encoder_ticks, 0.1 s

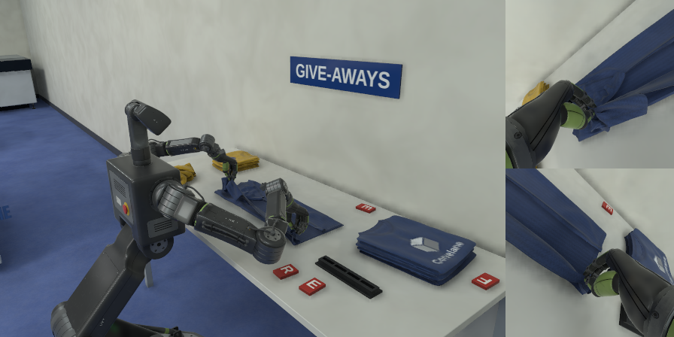R joints 56 54 -54 113 -131 82 -131, 501 -243 55, -7 0 -100, 100 0 -7, 0, tips 18 50 120, 22 59 126, 5 53 124, -13 51 122, -28 53 109. L joints 77 58 -70 110 -123 78 -126, 524 251 115, 0 -1 -100, -100 -3 0, 0, tips 14 -47 121, 22 -56 126, 3 -56 125, -13 -49 122, -28 -52 110. Torso joints 338. Base. Camera -435 -1341 828, 53 78 -34, 82 -58 -3
2685,2663,1431,3329,561,2980,563,0,18,50,120,22,59,126,5,53,124,-13,51,122,-28,53,109,2923,2703,1247,3304,651,2930,610,0,14,-47,121,22,-56,126,3,-56,125,-13,-49,122,-28,-52,110,338,0,0,2048

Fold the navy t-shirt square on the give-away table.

2688,2651,1425,3304,569,2981,551,0,22,81,99,19,32,113,4,44,119,-13,51,122,-27,53,109,2916,2683,1240,3264,657,2918,588,0,21,-81,98,19,-31,113,5,-43,119,-13,-49,122,-28,-52,110,338,0,0,2048
